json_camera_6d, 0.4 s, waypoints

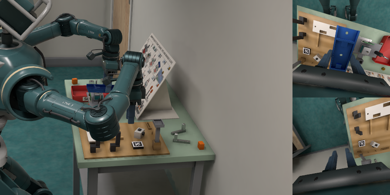R -55 70 1625, -7 91 41, -20 -41 89, 26. L -160 -43 1912, -14 92 36, -25 -39 89, 56. Base. Camera 930, 7 -91 -41
{"right": {"position": [-0.055, 0.070, 1.625], "rotation": [-0.978, 0.022, -0.206, -0.197, -0.415, 0.888], "gripper": 0.026}, "left": {"position": [-0.160, -0.043, 1.912], "rotation": [-0.958, -0.034, -0.284, -0.249, -0.390, 0.887], "gripper": 0.056}, "base": [0.000, 0.000, 0.000]}

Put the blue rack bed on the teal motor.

{"right": {"position": [-0.055, 0.070, 1.625], "rotation": [-0.978, 0.023, -0.206, -0.197, -0.414, 0.889], "gripper": 0.026}, "left": {"position": [-0.181, -0.094, 1.950], "rotation": [-0.582, 0.268, -0.768, -0.810, -0.269, 0.521], "gripper": 0.046}, "base": [0.000, 0.000, 0.000]}
